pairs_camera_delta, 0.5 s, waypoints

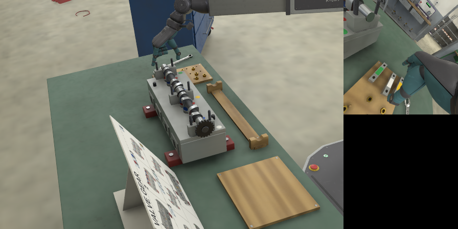R -26 -219 1755, 12 83 55, -93 28 -22, 60, tips 15 -7 122, 15 100 119, 6 36 87, -9 32 79, -18 32 71. Base. Camera 850, -12 -83 -55

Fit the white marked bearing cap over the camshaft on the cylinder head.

position x=+0 y=+7 z=+14 rotation rx=+0.2 ry=+0.1 rz=+0.1 grip=+1 thumb thumb_x=+0 thumb_y=+0 thumb_z=+0 index index_x=+0 index_y=+0 index_z=+0 middle middle_x=+0 middle_y=+0 middle_z=+0 ring ring_x=+0 ring_y=+0 ring_z=-1 little little_x=+0 little_y=+0 little_z=+1
